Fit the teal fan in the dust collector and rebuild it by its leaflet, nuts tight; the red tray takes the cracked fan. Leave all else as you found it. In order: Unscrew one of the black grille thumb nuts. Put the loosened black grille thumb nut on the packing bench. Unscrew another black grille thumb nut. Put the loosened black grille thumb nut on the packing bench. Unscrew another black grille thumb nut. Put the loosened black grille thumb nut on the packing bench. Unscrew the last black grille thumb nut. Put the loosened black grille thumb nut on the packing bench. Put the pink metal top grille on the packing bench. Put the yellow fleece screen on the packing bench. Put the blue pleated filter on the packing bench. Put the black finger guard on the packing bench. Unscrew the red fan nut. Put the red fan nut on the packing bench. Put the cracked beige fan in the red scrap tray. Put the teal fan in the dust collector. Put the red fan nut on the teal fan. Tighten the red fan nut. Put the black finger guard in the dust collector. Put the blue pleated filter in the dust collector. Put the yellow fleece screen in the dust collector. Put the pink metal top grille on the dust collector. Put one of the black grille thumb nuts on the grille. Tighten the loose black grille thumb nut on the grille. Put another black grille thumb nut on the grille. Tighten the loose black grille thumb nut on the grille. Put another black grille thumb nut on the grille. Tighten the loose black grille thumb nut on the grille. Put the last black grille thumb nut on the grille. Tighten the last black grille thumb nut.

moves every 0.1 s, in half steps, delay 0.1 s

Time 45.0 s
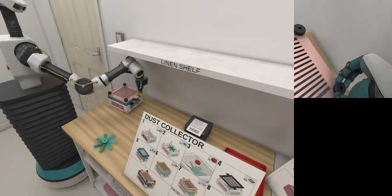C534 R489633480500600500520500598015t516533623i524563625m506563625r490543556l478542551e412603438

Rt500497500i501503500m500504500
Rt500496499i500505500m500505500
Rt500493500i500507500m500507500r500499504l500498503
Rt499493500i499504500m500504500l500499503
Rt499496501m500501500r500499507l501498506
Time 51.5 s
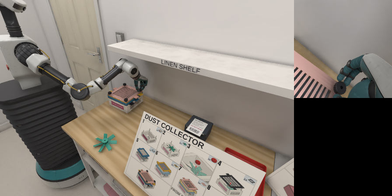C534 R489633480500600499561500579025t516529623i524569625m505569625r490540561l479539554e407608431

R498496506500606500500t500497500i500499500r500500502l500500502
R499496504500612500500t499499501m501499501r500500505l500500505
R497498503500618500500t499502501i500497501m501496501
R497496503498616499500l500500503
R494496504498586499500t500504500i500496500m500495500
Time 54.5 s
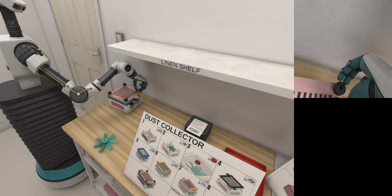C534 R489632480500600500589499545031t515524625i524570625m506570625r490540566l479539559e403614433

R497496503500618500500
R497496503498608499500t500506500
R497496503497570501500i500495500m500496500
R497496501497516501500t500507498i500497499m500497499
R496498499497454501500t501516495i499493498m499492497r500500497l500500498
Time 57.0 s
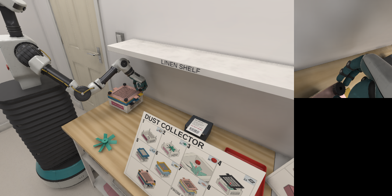C534 R489633481501600501599499488024t515528624i524567625m506567625r490540566l479539559e400620447

R497496503497524501500t500503500m500496500
R496498499497460501500i500499500m500499500
R497498497497410501500t501511497i499495498m499496498r500500498l500500498
R497498497500386500500t502520493i498491497m500492497r500500497l501500497
R496496499500382500500t502523491i498489496m500491496
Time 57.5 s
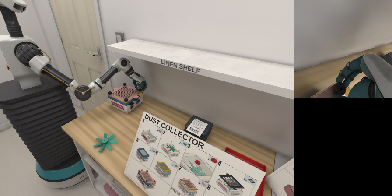C534 R489633481500600499600500506018t516531624i524564625m506564624r490540565l478539559e400620449

R498494499500388500500t501524491i498487496m500490496r500500497l501501497
R498496499501392503500r500500497
R498494499502396501500t501522492l500500498
R498496499502402501500r500500497l500500498
R498494499502410501500t501517494i498490497m500492497
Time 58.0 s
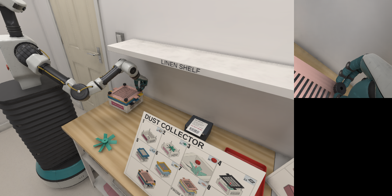C534 R489633480501600499553501585016t515532624i524563625m506564624r490540561l479540555e406609432

R497494501502440501500t500506498i499497499m500497499r500501500l500501500
R497496501502478501500t500499500i500501500m500501500r500500502l500500501
R496496499500530500500t500497500i500503500m500504500
R496496499500570500500t500496500i500505500m500506500
R496496500501592498500t500494500i500506500m500506500r500500502l500500502
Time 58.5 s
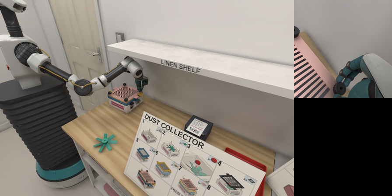C534 R489633480500600499536501593021t515529624i524566625m506566624r491540561l479540555e411604436

R495496502501598498500i500505500m500503501l501499502
R496496505500600500500i500502500r500500502l501499503
R496496505500606500500r500500502
R498496506500614500500t500505500i500495500m500496500r499500503l500500503
R497496503501618498500t500504500m500495500
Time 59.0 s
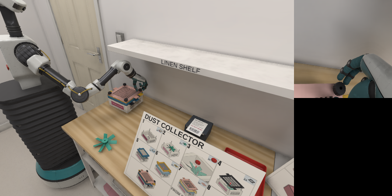C534 R489633481500600500595500531031t515524624i524571625m506570625r491540564l479539558e402616436

R497496503498614499500t500504500i500495500m500495500
R497496503498576499500t500503500i500495500m500495500
R497496503497530501500t500503500
R496498499497466501500t500499500i499500500m500499500
R497498497497414501500t500506498i499497499m500496498r500500499l500500499
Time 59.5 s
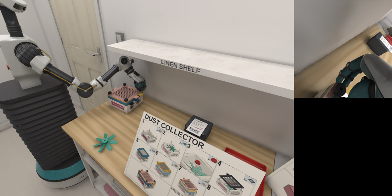C534 R489632481500600500595500469020t515529624i524564626m506565626r490540566l479539560e400620458

R497498497500386500500t501514496i499493498m500493497r500500497l500500497
R496496499500380500500t502523492i499488496m499490495l501500497
R496496500500386500500t501523492m499490496r500500497
R497496501501394503500t501523492i498486496m499489496r500500497l501501497
R497494501501396503500t501522492
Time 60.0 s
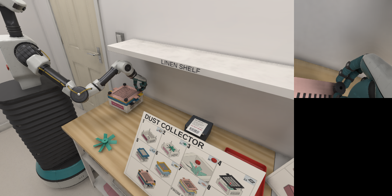C534 R489633480501600499580500560016t516532623i524564625m505562624r490540563l479539557e403614434

R497494501502400501500r500500497
R497496501502408501500t501518494i498489497m500492497l500500498
R496496500502436501500t500507498i499496499m500497499r500501500l500499500
Rt500499500i500501500m500501500r500500501l500500501
R496496500500494500500t500497500i500503500m500503500r500500502
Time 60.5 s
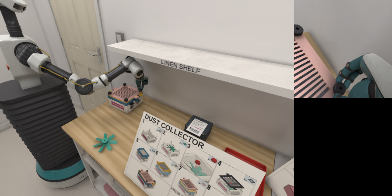C534 R490633480500600500521500598017t515531624i525564626m505562625r490540560l479539554e412603438

Rt500496500i500505500m500505500
Rt500494500i500506500m501506500r500500502l500500502
Ri499504499m501506500r500500502l501499502
Rt500497500m501503500r500500502l501499503
R496496499500516500500i499500500r500500502l500500502
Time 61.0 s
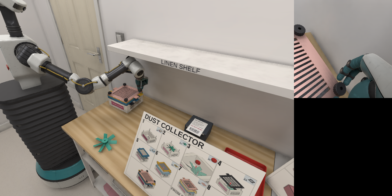C534 R489633480500600500520500598030t515525624i524570625m506569625r490540563l478539556e412602438

R496494499501552498500r500500502l500500502
R494494498501582498500r500500502
R493494502503594499500
R494496504502596501500
R496496505500600500500
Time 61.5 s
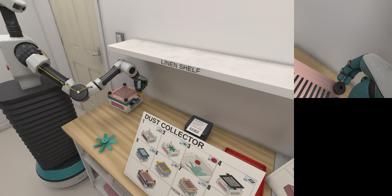C534 R489632480500600500570500571031t515524624i523570625m506570625r490540566l479539559e406609430

R499496504500608500500
R497498503500614500500t500503501i500495500m500496501
R497498503500616500500
R497496503498600499500t500504500i500495500m500495500
R497494503497560501500t500505500i500495500m500495500
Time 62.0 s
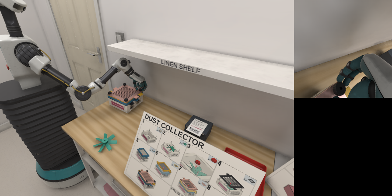C534 R489632481501600502598500483025t515526625i523566626m506567626r490540566l479539559e400620449

R496496500497504501500t500503499i500498499m500498499
R497498497497442501500t500509498i500495499m500495498r500500499l500501499
R495498496497400501500t501517495i499492497m500491496r500500497l501500498
R497496497500384500500t502523491i498488496m500489495l501500497
R496496499500384500500t501522492i498488496r500500497l501501497
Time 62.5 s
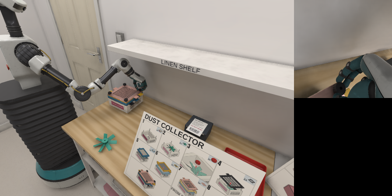C534 R489633481500600500599500513017t516532624i524564625m506563625r490540564l479539558e400620447

R496494500502390501500t501522492i498486496m499489496r500500497l501500497
R497494501502396501500r500500497l500500498
R498494499502400501500t500521492r500500497l500500498
R498496499502404501500r500501497l500500498
R498496499502414501500t500514495i498491497m500493497r500500499
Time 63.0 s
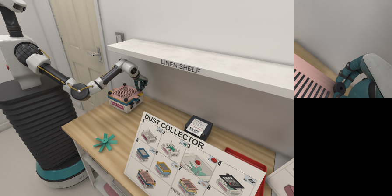C534 R489632480500600500549500587016t516532624i524563625m505563625r490540560l479540554e407608431

R496494500502448501500t500503499i500498499m500498499r500500501l500500501
R496494500500490500500t500499500i500502500m500502500
R496496499500540500500t500497500i500504500m500504500
R494496498500576500500t500495500i500506500m500506500r500500501
R494496500501592498500t499494500i500506500m501506500r500500502l500500502
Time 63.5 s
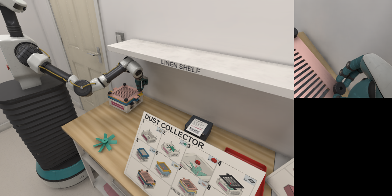C534 R489633480500600500538500593022t516529624i524566625m505566625r490540560l478540554e410604435

R494496504501596498500r500501503
R496496505500598500500i500501500m501501500r500501503
R498496506500604500500r500501503l500500502
R499496504500612500500t500504500i499495500m500496500r500500503l501499503
R497498503500618500500m500496500
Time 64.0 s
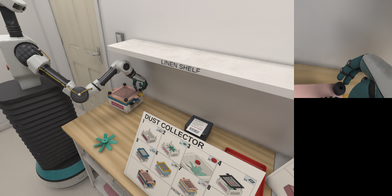C534 R489632481500600501596500529031t515524624i524571625m506570625r490541564l478539557e402616436

R497496503498612499500i500495500m500496500
R496496505498572499500t500503500i500495500m500496500
R497496503497524501500m500496501
R497498497497460501500t499502501m500501500
R497498497497410501500t499503501i500500499m500501500
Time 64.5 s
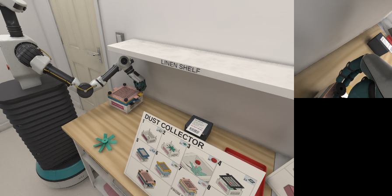C534 R489632481500600501596500471021t516529624i524564626m506565626r490541566l479539559e400620457

R494496498500386500500t500507498i499495498m500496498r500500499
R496494499500382500500t501516495i499489497m500490497r500500497l500501498
R497494501502388501500t502523491i498484496m499487495l501500497
R497494501502394501500t502521492i498484495r499500497
R496494500502400501500t502522492i497484495m499488496r499500497l501500497
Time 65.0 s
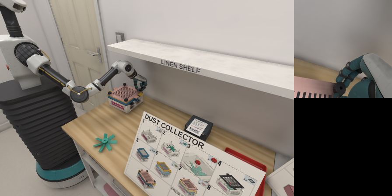C534 R489633480500600499579500561016t516532624i524563626m506563625r491541563l479539557e403614433

R496494500502402501500t502521492
R498494499502408501500t501517494i498488496m500491497r500500498
R496494500503436499500t500507498i500495499m500497499r500500501l500500501
R494494500503474499500t500499500i500501500m500502500
R494494500500524500500t500498500i500503500m500504500
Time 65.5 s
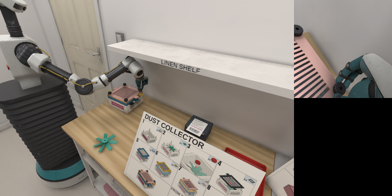C534 R490633481500600500523500597017t516531624i524563626m505562625r490540561l479539555e412603437

R496496500500566500500t500496500i500505500m500505500
R496496500500588500500t500494500i500506500m500506500r500500502l500500502
R495496502500596500500i499505499m501505499
R496496505500598500500i499502500m501502500r500500502
R496498505500602500500r500500502l500500502
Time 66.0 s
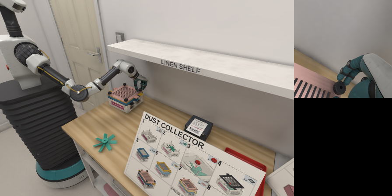C534 R489632480500600500575500566031t515525624i524570625m506570625r490540564l479539558e405610431

R499496504500610500500t500502500i500498500r500500502
R497496503500616500500t500505500i500494500m500495500
R497496503500618500500t500504500
R496496505498586499500t500504500i500495500m500495500
R497496503498540499500t500503500i500496500m500496500
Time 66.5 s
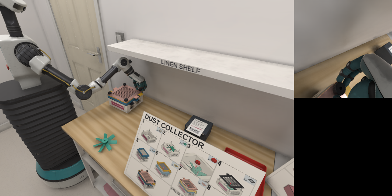C534 R489632481500600502597500475023t515528624i524566626m506566625r490540566l478539559e400620452

R496498499497478501500t499503500i500498500m500499500
R497498497497422501500t500505499i500496499m500497499
R497498497498390499500t501514496i499492497m500493497r500500497l501501498
R496496499500380500500t502522491i498487495m499489495
R496496499500386500500t501522492r500500497l501501497
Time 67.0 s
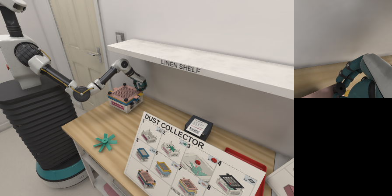C534 R489633481500600500598500521017t516531624i524564625m506563625r490540564l479539558e400619444

R497494501502394501500t501522492i498486496m499489496r500500497l501500498
R498494499502400501500m500489496l500500498
R498494499502402501500r500500497l500500498
R498494499502404501500t501521492m500490496
R498494499503426499500t500510497i499494498m500495498r500500499
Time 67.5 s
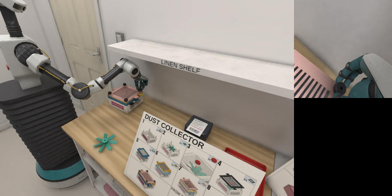C534 R489633480500600499544501590016t516532624i524563626m506563625r490540560l479540555e408607432

R496494500503460499500t500499500i499500500m499500500r500500501l500500501
Rt500498500i500503500m500503500
Rt500496500i500504500m500504500
Rt500494500i500506500m501506500r500500502l500500502
Rt499495500m501506500
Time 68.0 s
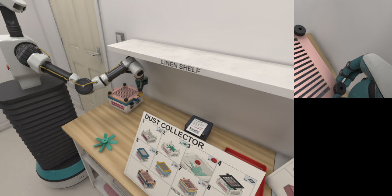C534 R489632480500600501519499598023t516528624i524566626m505566625r490540561l478540555e412602438

Ri500503500m501503501r500500503
R497496501500508500500l500500502
R497496501498540499500r500500502
R496496500497574501500r500500502
R494496500500592500500t500499501
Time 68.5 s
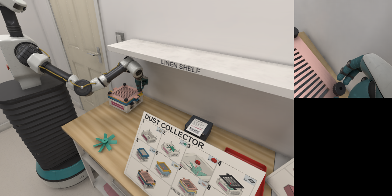C534 R490632481500600500530500595031t515524624i524570626m506570626r490540564l478540558e411604436

R495496502501596498500l501499501
R496496505501600498500
R498496506500608500500
R497498503500614500500t500506500i500494500m500494500
R497498503498618499500
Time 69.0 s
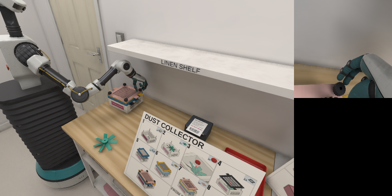C534 R489632481500600500592500539032t515523625i524570626m506570626r490540566l479539559e402616437

R497496503498612499500t500506500i500494500m500494500
R496494505498574499500t500503499i499497499m500498499
R495496502497524501500t501511497i499494498m500494497r500500499l500500499
R496498499497458501500t502520493i498490497m499490495r500500497l500500497
R497496497499408502500t501517495i499491498l501500497
